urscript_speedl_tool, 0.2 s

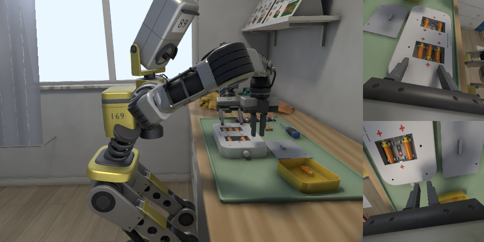R 246 286 861, 0 100 -1, 100 0 6, 17. L 207 320 1115, 1 65 -76, -100 0 -2, 70. Base. Camera 383, -1 27 96, 100 2 0

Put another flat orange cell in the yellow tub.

speedl(in_tool([0.207, -0.158, -0.003, -0.03, 0.01, 0.13]), a=5) # right
rq_move(216) # right
speedl(in_tool([0.000, 0.000, 0.000, 0.00, 0.00, 0.00]), a=5) # left
rq_move(93) # left
set_base([0.000, 0.000, 0.00])
